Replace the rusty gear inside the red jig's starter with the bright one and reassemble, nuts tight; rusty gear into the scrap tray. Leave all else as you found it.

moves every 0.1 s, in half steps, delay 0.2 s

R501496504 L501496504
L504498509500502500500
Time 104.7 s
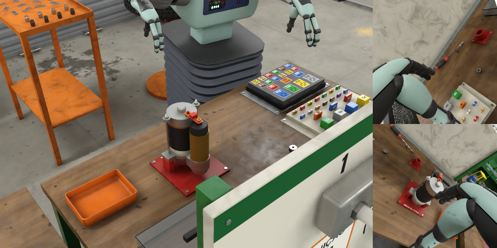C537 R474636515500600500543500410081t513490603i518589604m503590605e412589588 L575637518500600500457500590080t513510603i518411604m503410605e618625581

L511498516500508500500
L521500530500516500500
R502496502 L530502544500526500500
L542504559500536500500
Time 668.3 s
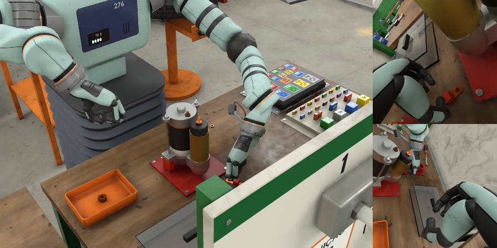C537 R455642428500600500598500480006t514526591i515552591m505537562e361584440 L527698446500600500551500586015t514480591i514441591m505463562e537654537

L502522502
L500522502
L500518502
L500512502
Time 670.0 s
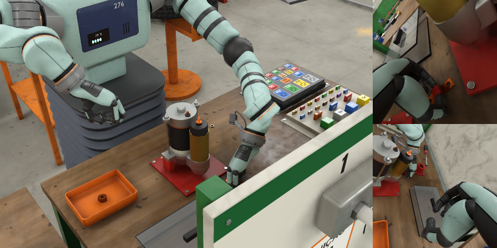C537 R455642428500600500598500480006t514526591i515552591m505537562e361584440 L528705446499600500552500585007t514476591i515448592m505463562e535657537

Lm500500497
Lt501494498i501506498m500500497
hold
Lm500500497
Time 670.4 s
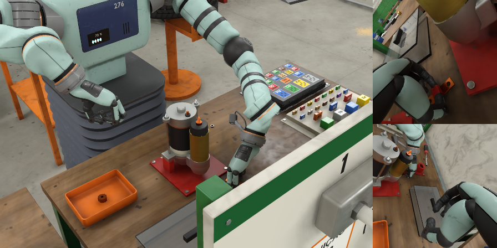C537 R455642428500600500598500480006t514526591i515552591m505537562e361584440 L528705446499600500552500585006t515475590i515449591m505463559e535657537

Lt500494498
hold
L500494502m501500498
L500486502
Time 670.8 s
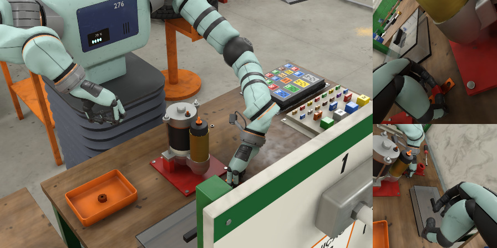C537 R455642428500600500598500480006t514526591i515552591m505537562e361584440 L528705446499600500552500585006t515475590i515449592m505463556e535657537

L499468504
L499450504i501506497m500499498
L497428504
L495408505500502500500
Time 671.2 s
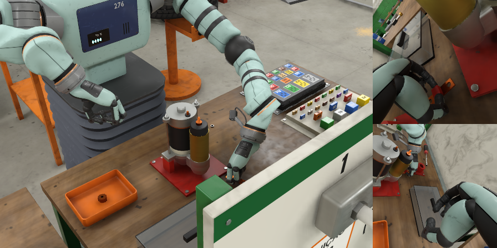C537 R455642428500600500598500480006t514526591i515552591m505537562e361584440 L528699446500600500552500585006t515475590i515449592m506463554e537655537

L491396506500504500500
L489390506500504500500
R500498502 L486390508500506500500
L484392511500508500500
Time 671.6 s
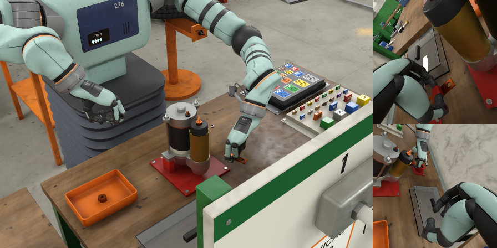C537 R455642428500600500598500480006t514526591i515552591m505537562e361584440 L526678446500600500554500584006t515475590i516449592m506462553e542646537

L475402514500510502500
L464416518502512502500
L444440526502520500500
L428466535500528500500
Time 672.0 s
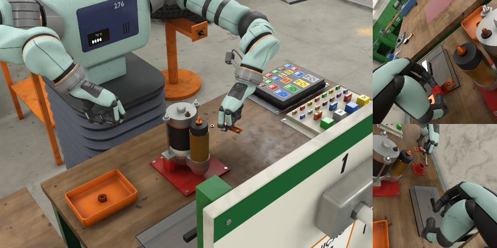C537 R455643428500600500598500480006t514526591i515552591m505537562e361584440 L520657449500600500560500580006t515475590i516449592m506462553e545635535

L424488536500530502500
L431504534500526502500
L451510523500518502500
L471510515502512500500
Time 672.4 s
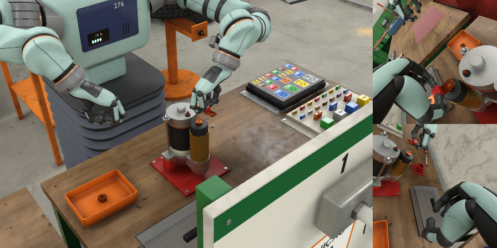C537 R455643428500600500598500480006t514526591i515552591m505537562e361584440 L505653456500600500575500567006t515475590i516449592m506462553e545634534

L486504508
L495500503500502502500
hold
hold
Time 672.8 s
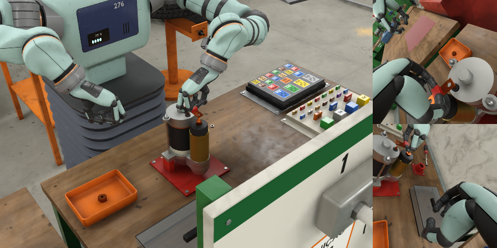C537 R455643428500600500598500480006t514526591i515552591m505537562e361584440 L501655457500600500578500562006t515475590i516449592m506462553e544636534

L501500504500498502500
L501504504498496502500
L502508502495496503500
L500510502495496503500
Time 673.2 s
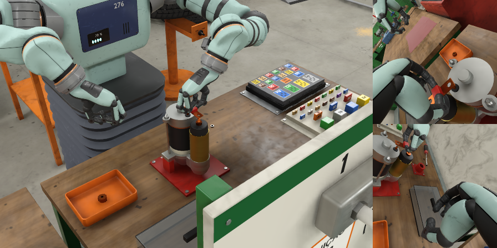C537 R455643428500600500598500480006t514526591i515552591m505537562e361584440 L501656457499600500577501564006t515475590i516449592m506462553e545637535

L499512504497496504500
L499512504
L499506504
L501502504
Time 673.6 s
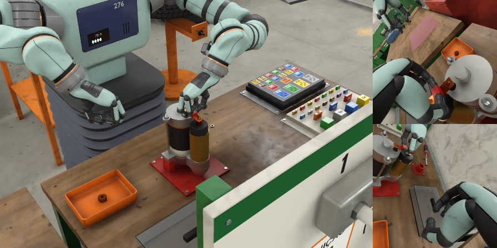C537 R455643428500600500598500480006t514526591i515552591m505537562e361584440 L501659457496600497576504565006t515475590i516449592m506462553e544640536

hold
hold
Lt501496499i500505498
Lt500499499i500502499
Lt500501500i500499500
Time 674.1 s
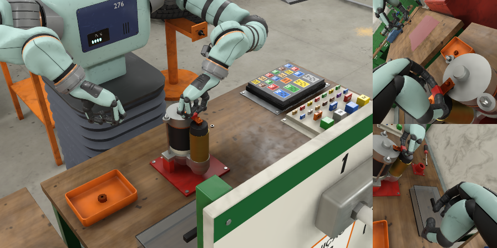C537 R455643428500600500598500480006t514526591i515552591m505537562e361584440 L501659457496600497576504565006t515475590i516449592m506462553e544640537

Lt500502500
L500498502i500498500
L500498502t500503501i500498500
Lt499505500i499493499m500500502
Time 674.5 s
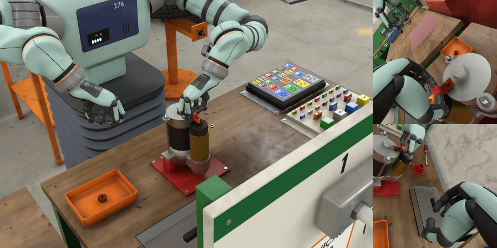C537 R455643428500600500598500480006t514526591i515552591m505537562e361584440 L501660457496600497576504565008t515476590i515448592m506462553e544640537

Lt499503500i499495499m500501505
Lm500502506
Lm500501506
Lm500500505
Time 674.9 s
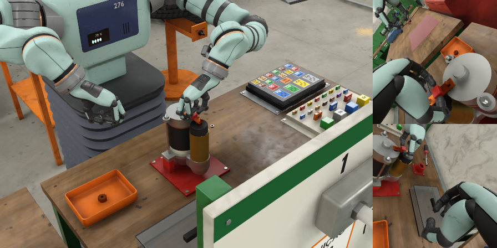C537 R455643428500600500598500480006t514526591i515552591m505537562e361584440 L501660457496600497576504565015t514480590i514442591m506463556e544640537

L499492504
L499488504
L501478506m500500501
L504470513498498500500
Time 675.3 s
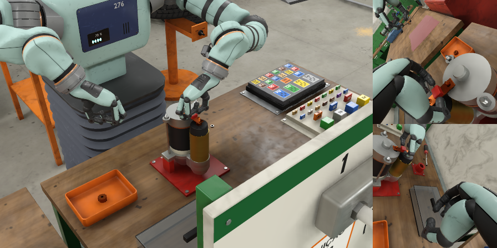C537 R455643428500600500598500480006t514526591i515552591m505537562e361584440 L501659457496600497576504565014t514480590i514442591m506464561e545640536

L508468532500494500500
L514472556500492500500t500497500i500502500e525494541
L522484579500488498500t500499500i500501500
L526496597502486498500t500496499i500503499m500500499
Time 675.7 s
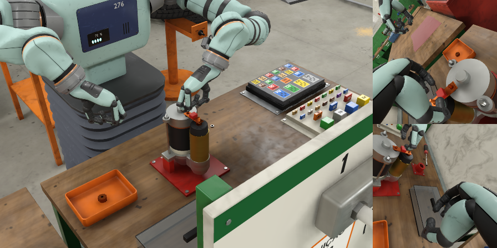C537 R455643428500600500598500480006t514526591i515552591m505537562e361584440 L502653462497600497574504568014t514480590i514442591m506464562e548637542

L528512601504486499500t501497500i501503500m500500501
L526526597504486499500t500499500i500502500m499500500
L523548584504486499500i500501501m500500501
L518566568502488498500t500501500e496542585
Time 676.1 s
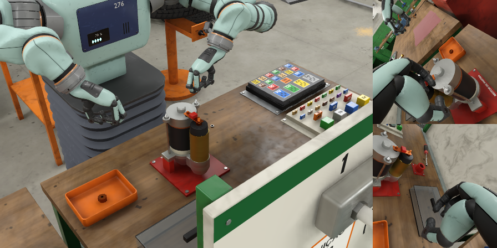C537 R455642428500600500598500480006t514526591i515552591m505537562e361584440 L508654482498600497566503575009t514476590i515445591m506464562e555637563

L514582556502492500500t500498499i500503499m500500499
L511594547502494500500t501500500i500501500m500499500
L510598545502494498500t501497499i501503499m500500499
L510596543502494498500t501499501i500499501m500500501
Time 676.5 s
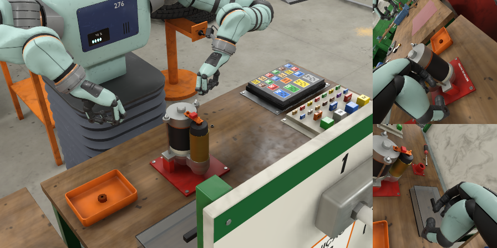C537 R455643428500600500598500480006t514526591i515552591m505537562e361584440 L512670495499600498560502580008t514476590i515446591m505464562e553648581

L511588541502494498500e467546557
L507576536502494498500t500500501
L505554525500496498500
L503532515
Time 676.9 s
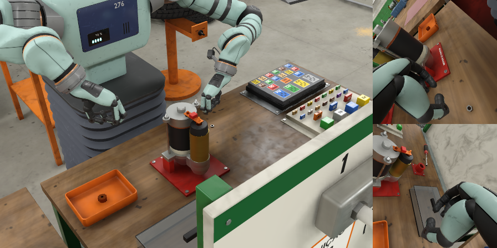C537 R455642428500600500598500480006t514526591i515552591m505537562e361584440 L514691504499600500556501583007t515475591i515446592m505464562e546657594

L501514506
hold
hold
hold
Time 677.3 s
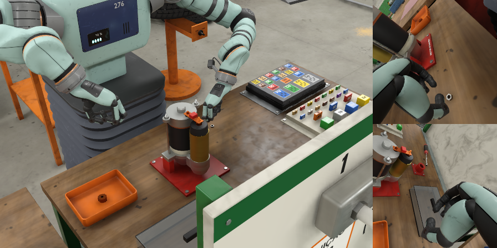C537 R455642428500600500598500480006t514526591i515552591m505537562e361584440 L515698507500600500555500584007t515475591i515446592m505464563e544659596

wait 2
L500502502500498500500
L499508504
L497516504500498500500
L497524504500498500500
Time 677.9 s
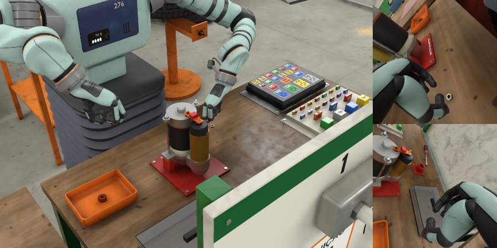C537 R455642428500600500598500480006t514526591i515552591m505537562e361584440 L515698507500600500554500584007t515475591i515446592m505464563e544660597

L500524502500498500500
L500520502500498500500
L500512502
L500506502
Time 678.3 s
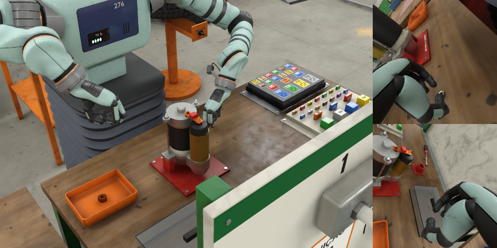C537 R455642428500600500598500480006t514526591i515552591m505537562e361584440 L515704507500600500553500585007t515475591i515446592m505464563e541662597

hold
hold
Lt500498500i500503500
Lt500495500i501505500
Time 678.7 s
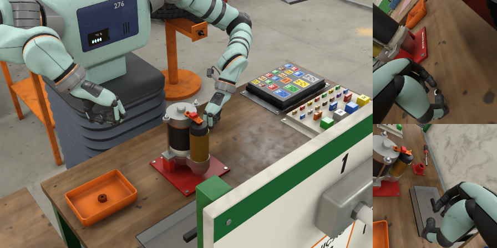C537 R455642428500600500598500480006t514526591i515552591m505537562e361584440 L515705507500600500553500585007t515475591i515446592m505464563e541663597

Li501505500
Li501506500
Li500505500
Lt500498500i500505500
Lt500501499i500502499
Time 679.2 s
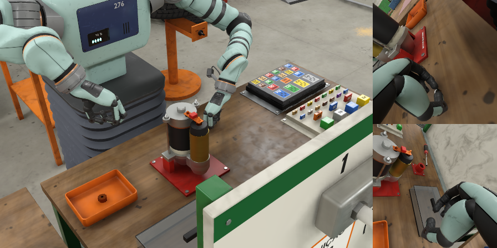C537 R455642428500600500598500480006t514526591i515552591m505537562e361584440 L515705507500600500553500585000t515471591i516452592m505464563e541663597

Lt500498497i500503497m500500498
Lm500500497
Lt501494498i501505498
Lt501493498m500500497
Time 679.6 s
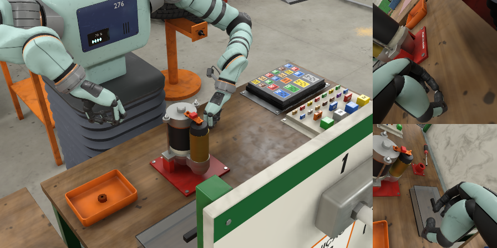C537 R455643428500600500598500480006t514526591i515552591m505537562e361584440 L515705507500600500553500585001t515472590i515453592m505464562e541663597

Li501506498m500500497
Lt501492497i501507497
Li501507496m500500497
L498494502
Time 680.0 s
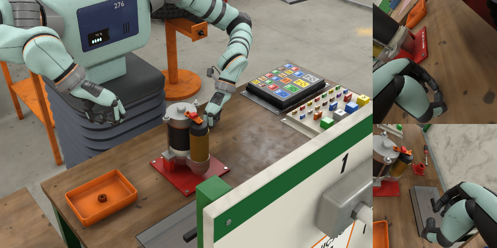C537 R455642428500600500598500480006t514526591i515552591m505537562e361584440 L515705507500600500553500585001t515472591i516453592m505463558e541663597

L498488502
L498470498m500500498
L498450491e515484485
L497426483500498500500e524476472
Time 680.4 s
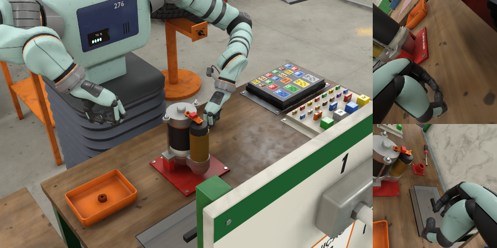C537 R455643428500600500598500480006t514526591i515552591m505537562e361584440 L515704507500600500553500585000t515472591i515454592m506463556e542661597

L495410475500496500500m500499498
L492400468500496500500
L491396464
L491394464500496500500
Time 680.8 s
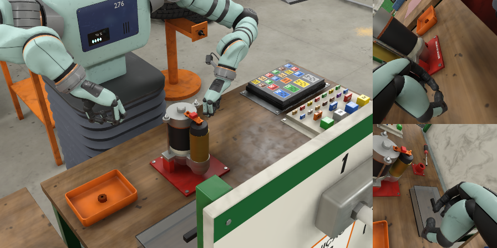C537 R455643428500600500598500480006t514526591i515552591m505537562e361584440 L514687503500600500551500586001t515472591i515454592m506463553e549654588

L491394462
L491404453500496502500e520450426
L488416443500494502500e509460418
L483438428498492500500
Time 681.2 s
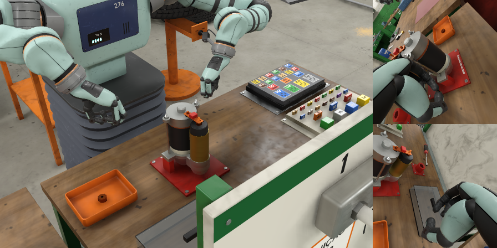C537 R455642428500600500598500480006t514526591i515552591m505537562e361584440 L512664494501600501549499587001t515472591i515454592m506462553e556641573

L480458411498490500500
L480478401500490500500
L479492396498490500500
L479500404498490500500
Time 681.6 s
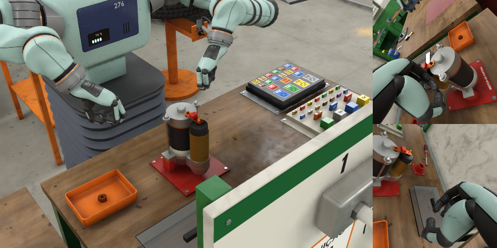C537 R455643428500600500598500480006t514526591i515552591m505537562e361584440 L509653476500600501543499590001t515472591i515454592m506462553e554634552

L483506417498490500500
L488508443
L494508468496496499500e479516474
L498506487
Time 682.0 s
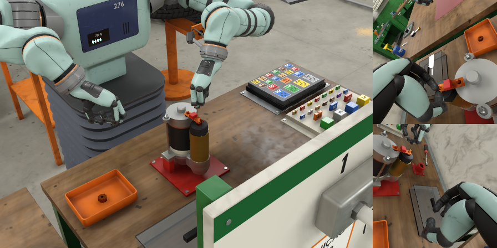C537 R455643428500600500598500480006t514526591i515552591m505537562e361584440 L505653456500600502537499593001t515472591i515454592m506462553e547633537

hold
hold
hold
hold
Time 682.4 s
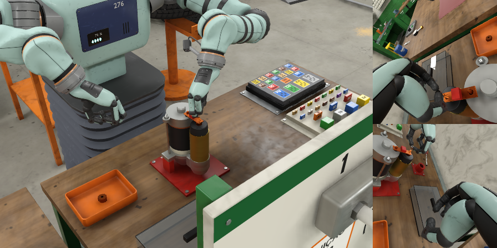C537 R455643428500600500598500480006t514526591i515552591m505537562e361584440 L504654453500600500536500593001t515472591i515454592m506462553e545635535

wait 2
L499498504
L499502504
L498504502
L498506502
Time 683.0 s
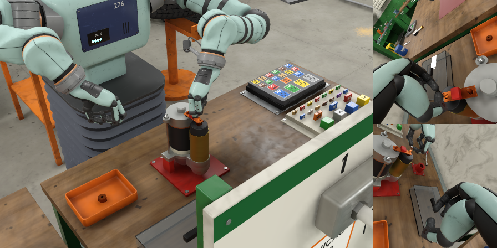C537 R455643428500600500598500480006t514526591i515552591m505537562e361584440 L504655453500600500536500593001t515472591i515454592m506462553e545636536

L500508502
L499508504
L499506504
L500504502
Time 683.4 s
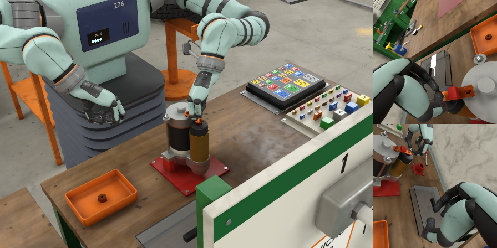C537 R455643428500600500598500480006t514526591i515552591m505537562e361584440 L504657453500600500536500593001t515472591i515454592m506462553e545637536

L502502502
hold
L499498504500508500500
L499498504500540500500
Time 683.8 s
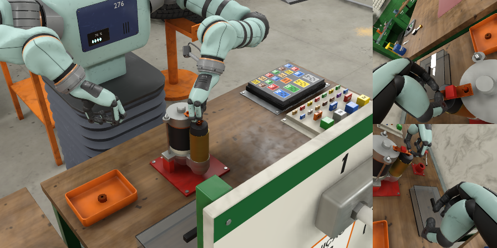C537 R455643428500600500598500480006t514526591i515552591m505537562e361584440 L504658453500600500536500593001t515472591i515454592m506462553e545638536

L499498504500576500500
L499498504500594500500e476504467
L499498504500596500500
L499498504500596500500
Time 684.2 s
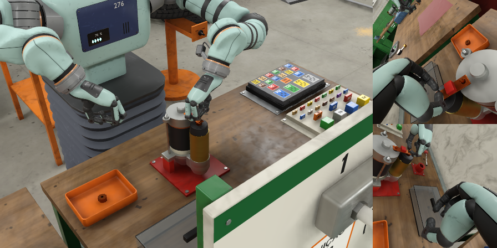C537 R455643428500600500598500480006t514526591i515552591m505537562e361584440 L504658453500600500575499566001t515471591i515453592m506462553e542638532

L499498504500590500500t500495497i501505497
L499498504500558500500t500498499i500502499
Lt500501500i500499500
Lt500501500i500498500
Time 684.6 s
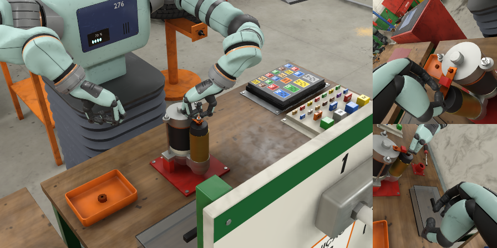C537 R455643428500600500598500480006t514526591i515552591m505537562e361584440 L504658453500600500599500511001t515472591i515453592m506462553e536633522

Lt500502500i500497500
Lt500504500i499494500m500500502
Lm500500505
Lt499501500m500501507
Lm500501506
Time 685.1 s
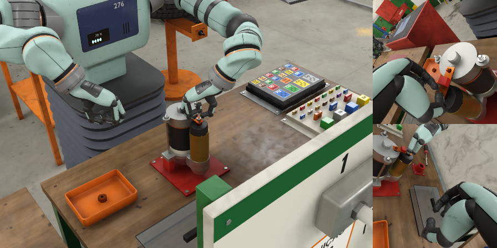C537 R455643428500600500598500480006t514526591i515552591m505537562e361584440 L504658453500600500599500510005t515474591i515449592m506463553e535633522

Lm500500505
L501496504498494500500t500500499i500500499m500500503
L504498503500460500500
L506500503500422500500
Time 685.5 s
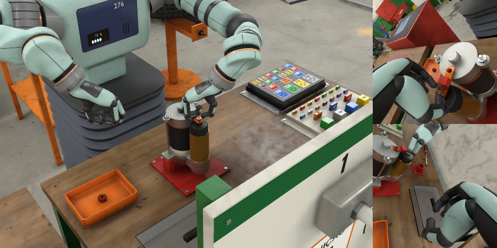C537 R455643428500600500598500480006t514526591i515552591m505537562e361584440 L504658453500600500599500511007t514475591i515447592m506463561e536633523

L503500505498406500500e535532553
L501498504498404502500
L502496502500404502500
L500496502500410502500t500498500i500502500
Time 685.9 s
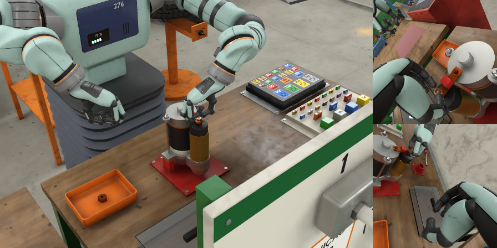C537 R455643428500600500598500480006t514526591i515552591m505537562e361584440 L504659453501600500578499563007t515475590i515447591m506464562e543638533

L498496502498444502500t500496500i501505500
hold
Lt500497500i501505500
L502498502t500498500i500505500
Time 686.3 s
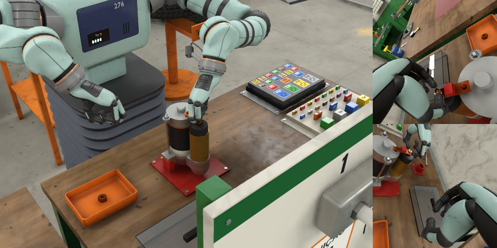C537 R455642428500600500598500480006t514526591i515552591m505537562e361584440 L504658453500600500536501593003t515473590i515449591m506464562e546637537

Lt500498500i500505500
Lt500502500i500501500
Lt500499498i500502498
Lt501497498i501504497m500500498
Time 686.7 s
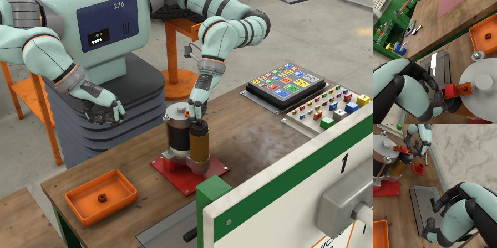C537 R455643428500600500598500480006t514526591i515552591m505537562e361584440 L504658453500600500536501593001t515471591i515453592m506464562e546636537

Lt501498499i501503498m500500497
L501498504500506500500t500496499i501505498
L499498504500540498500m500500497e490510490
L499498504500576498500t500495498i501506497m500500497
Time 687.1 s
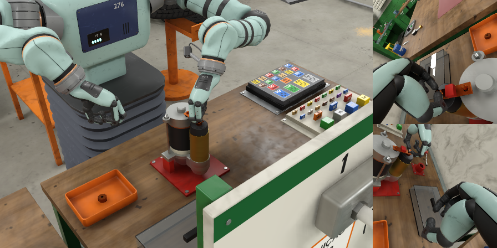C537 R455643428500600500598500480006t514526591i515552591m505537562e361584440 L504659453500600500542500591000t515471590i516452592m506463559e546637537

L500498502500594500500t501494498i501507497
L500498502500598502500m500500497e466494453
L499498504500598502500t501494497
L499500504500592500500t500496498i501505498
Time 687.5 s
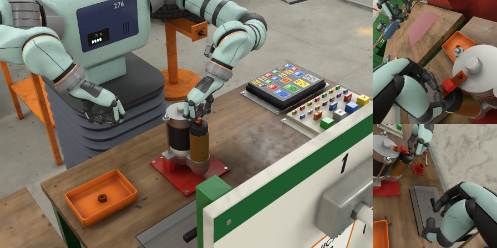C537 R455642428500600500598500480006t514526591i515552591m505537562e361584440 L504658453500600500586500551000t515471590i515453592m506463556e541637530

L499498504498556500500t500498499i500502499m500500501
L499498504498520500500t500501500i500499500
Lt500501500i500498500
Lt500502500i500497500
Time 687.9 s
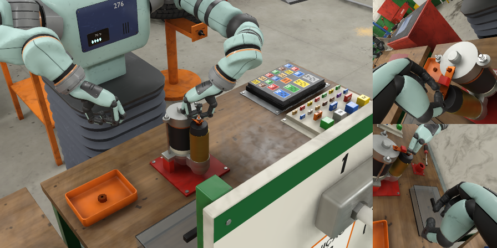C537 R455643428500600500598500480006t514526591i515552591m505537562e361584440 L504658453499600500600501510001t515472590i515453592m506463556e536633522

Lt500503500i500497500
Li499495500m500500503
Lm500500504
Lm500500505
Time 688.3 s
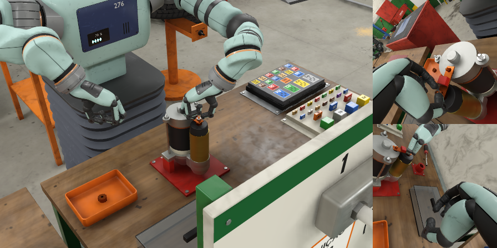C537 R455643428500600500598500480006t514526591i515552591m505537562e361584440 L504659453500600500600500510005t515474590i515449592m506463557e536633522

hold
L502498502500492500500
L504498503500458498500
L505498505500424498500m500500501
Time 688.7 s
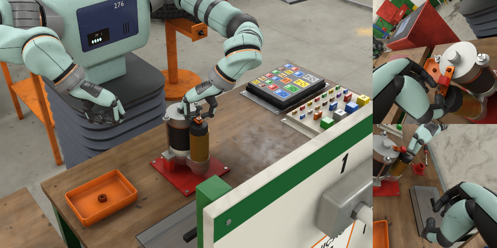C537 R455643428500600500598500480006t514526591i515552591m505537562e361584440 L504659453500600500599500512007t515475590i515446592m506463561e536633523

L503496505500408500500
L501496504500404502500e531518549
L499498504498404502500
L500498502498410502500t500498500i500503500
